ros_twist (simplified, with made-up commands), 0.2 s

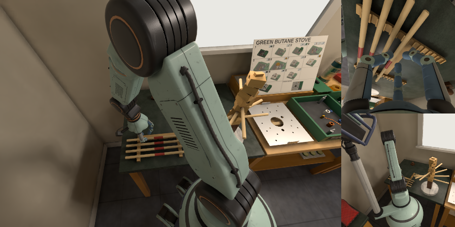R 351 -67 53, -12 -12 -99, 70 -71 0, 25, tips 0 -21 147, 17 10 146, -18 10 146. Base. Head -52 51. Camera 22 150 682, 39 -49 -78, -79 -62 0

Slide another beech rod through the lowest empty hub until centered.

twist: {linear: {x: 0.003, y: -0.002, z: -0.034}, angular: {x: 0.00, y: 0.00, z: 0.00}}
gripper: {position: 0.024}
thumb: {thumb_x: 0.000, thumb_y: 0.000, thumb_z: 0.000}
index: {index_x: 0.000, index_y: 0.000, index_z: 0.000}
middle: {middle_x: 0.000, middle_y: 0.000, middle_z: 0.000}
cmd_vel: {linear: {x: 0.000, y: 0.000}, angular: {z: 0.00}}
head: {pan: 0.00, tilt: 0.00}
